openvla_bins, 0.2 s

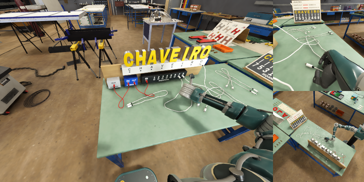R 421 36 686, 16 14 98, 96 21 -19, 11, tips 18 29 106, 18 66 108, 6 44 74, -10 40 66, -21 39 60. Base. Head -11 46. Camera 548, 0 -70 -72

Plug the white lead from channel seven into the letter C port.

133 133 127 126 132 130 30 128 128 128 128 128 128 128 128 128 128 128 128 128 128 128 128 128 128 128 128
